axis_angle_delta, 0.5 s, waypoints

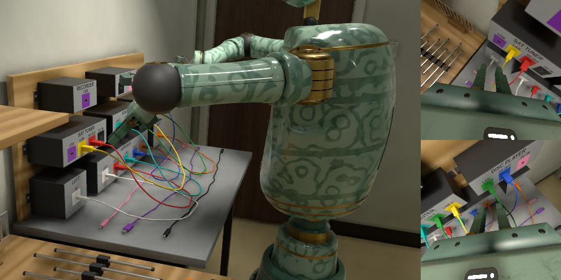R 524 -257 227, 63 -26 -74, -38 -93 0, 24. L 514 195 220, 61 26 -74, 40 -92 0, 21. Base. Camera 82 1110 531, 19 -94 -29, -97 -22 7

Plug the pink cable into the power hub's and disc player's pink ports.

right position: -2.8 -13.2 -0.8; rotation: 0.00 -0.01 -1.00 33.3; gripper: 2.1
left position: -2.6 2.7 -3.8; rotation: 0.02 0.00 1.00 34.5
base: 0.0 0.0 0.0
